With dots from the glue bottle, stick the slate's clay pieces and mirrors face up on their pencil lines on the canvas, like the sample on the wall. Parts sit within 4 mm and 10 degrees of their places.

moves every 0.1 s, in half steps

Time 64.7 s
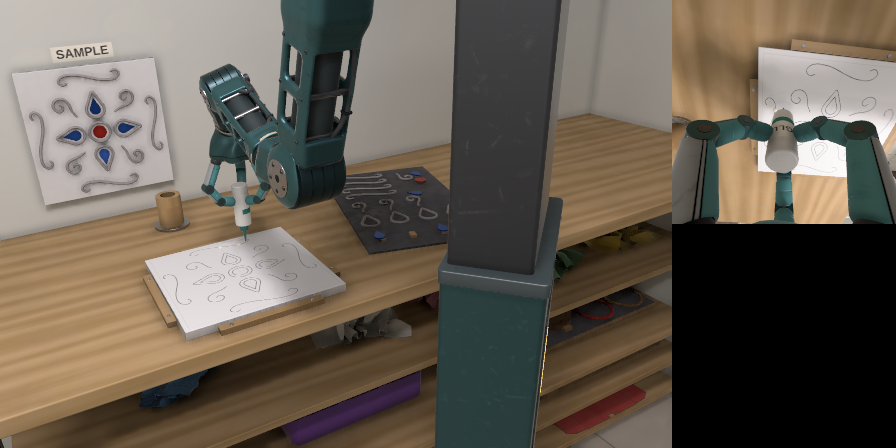C523 R453601520500600500508500400025t500478635i517510636m483510636e490562450

R521504486i495495497m505494496
R506510496i495495497m505494496
R500514500i495495497m505494496
R501504503i495495496m505494496
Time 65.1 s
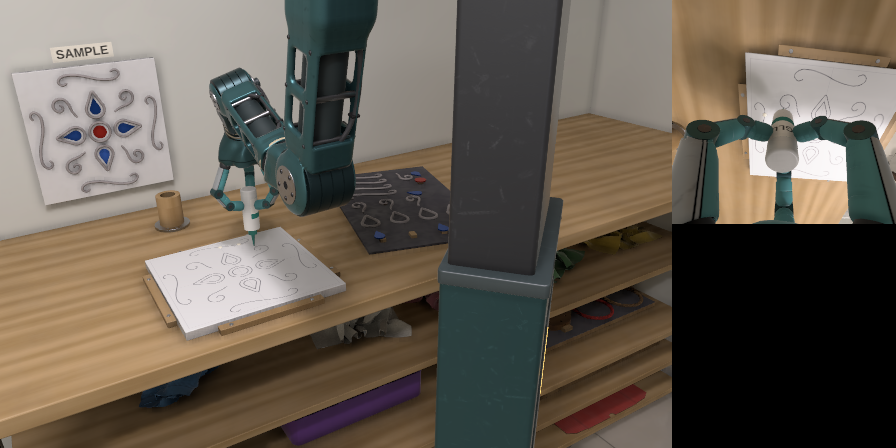C523 R456603518500600500508500400025t500478635i517510636m483510636e492563447

R503490503i495494496m505494496
R516484509i495494496m505494496
R529490516i495495496m505494496
R523498514i495495496m505494496
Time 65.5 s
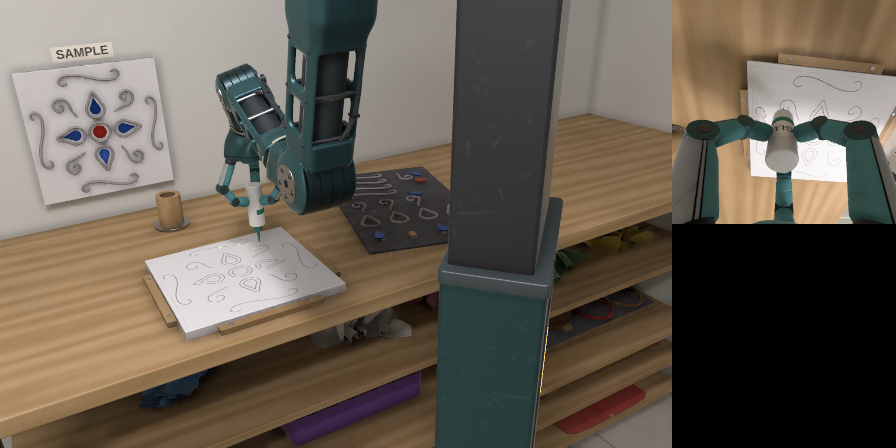C523 R459601520500600500508500400025t500478635i517510636m483510636e492563448

R512504508i495495496m505494496
R503510503i495495496m505494496
R500514500i495495496m505494496
R501504498i495495496m505494496
